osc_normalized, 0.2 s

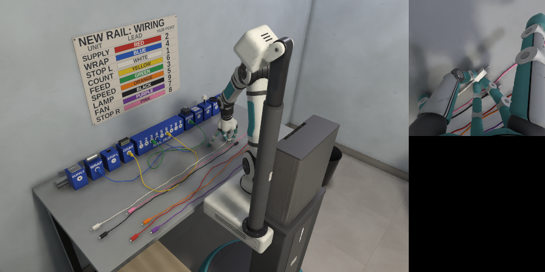R 427 -254 16, 2 -15 -99, -100 4 -2, 10, tips 0 -14 148, 111 -36 131, 8 11 148, -7 10 147, -110 -36 132. Base. Camera -408 811 969, 57 -60 -57, -72 -69 1

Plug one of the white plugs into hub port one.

[-0.003, -0.003, 0.002, 0.000, 0.000, 0.000, 1.00, 0.000, 0.046, -0.015, -0.007, 0.003, 0.001, -0.010, -0.006, -0.019, 0.027, -0.033, -0.021, 0.010, 0.005, 0.015, 0.000, 0.000, 0.000]
